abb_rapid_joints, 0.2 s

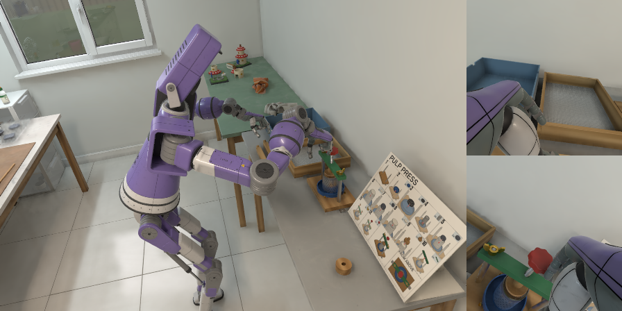R joints 92 33 -61 97 43 -87 53, 599 -118 230, 1 0 -100, 100 -2 1, 40, tips 15 6 125, 13 78 124, 6 44 74, -10 41 66. L joints 4 60 10 122 57 -44 58, 453 283 143, 22 -60 -77, -94 -34 0, 27, tips 15 -18 124, 15 -76 126, 6 -43 74, -10 -40 66. Torso joints 457. Base. Camera 159 -1215 998, 7 84 -54, 98 -16 -12
T_ROB_R: MoveAbsJ [92.3,33.3,-60.8,96.8,43.1,-87.1,53.1], vmax, fine, tool0;
T_ROB_R: g_MoveTo 39.9;
T_ROB_R: Set_thumb [15.0,6.0,124.5];
T_ROB_R: Set_index [13.4,78.3,124.4];
T_ROB_R: Set_middle [6.2,43.5,74.3];
T_ROB_R: Set_ring [-10.1,40.6,65.9];
T_ROB_L: MoveAbsJ [4.1,59.7,9.6,121.9,57.0,-43.7,57.6], vmax, fine, tool0;
T_ROB_L: g_MoveTo 26.5;
T_ROB_L: Set_thumb [15.1,-18.1,124.1];
T_ROB_L: Set_index [15.3,-76.0,125.5];
T_ROB_L: Set_middle [6.5,-43.2,74.2];
T_ROB_L: Set_ring [-9.9,-40.4,65.7];
Set_torso [456.9];
Set_base [0.0,0.0,0.0];

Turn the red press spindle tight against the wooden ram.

T_ROB_R: MoveAbsJ [93.6,30.4,-62.4,94.5,44.3,-85.7,51.4], vmax, fine, tool0;
T_ROB_R: g_MoveTo 41.5;
T_ROB_R: Set_thumb [15.0,6.1,124.5];
T_ROB_R: Set_index [16.4,82.3,125.4];
T_ROB_R: Set_middle [6.2,43.6,73.7];
T_ROB_R: Set_ring [-10.0,40.5,65.2];
T_ROB_L: MoveAbsJ [4.6,59.7,9.3,121.7,57.0,-43.8,57.6], vmax, fine, tool0;
T_ROB_L: Set_thumb [15.1,-17.9,124.1];
T_ROB_L: Set_index [15.3,-75.8,124.8];
T_ROB_L: Set_middle [6.5,-43.2,74.3];
T_ROB_L: Set_ring [-10.0,-40.8,65.3];
Set_base [-0.1,0.1,0.1];
